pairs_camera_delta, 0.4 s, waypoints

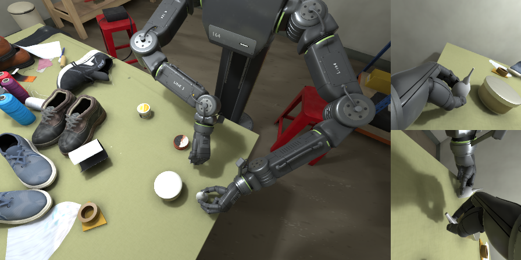R -2 106 638, -45 59 67, 24 81 -54, 2, tips 13 28 105, 13 48 106, 6 37 56, -8 35 50, -18 34 45. L 24 215 577, -88 9 46, 21 -80 56, 18, tips 13 -22 105, 20 -52 106, 5 -53 105, -8 -36 47, -18 -35 43. Camera 624, 4 -56 -83

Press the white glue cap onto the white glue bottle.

R: position x=+2 y=+1 z=-17 rotation rx=-1.0 ry=+11.1 rz=+0.3 grip=-1 thumb thumb_x=+1 thumb_y=+6 thumb_z=-2 index index_x=+1 index_y=-6 index_z=-2 middle middle_x=+0 middle_y=+0 middle_z=+0 ring ring_x=+0 ring_y=+0 ring_z=+0 little little_x=+0 little_y=+0 little_z=+0 | L: position x=+0 y=+0 z=+1 rotation rx=+0.0 ry=+0.1 rz=+0.0 grip=-15 thumb thumb_x=-1 thumb_y=-17 thumb_z=-5 index index_x=-2 index_y=+10 index_z=-3 middle middle_x=+0 middle_y=+8 middle_z=-4 ring ring_x=+0 ring_y=+0 ring_z=+0 little little_x=+0 little_y=+0 little_z=+0
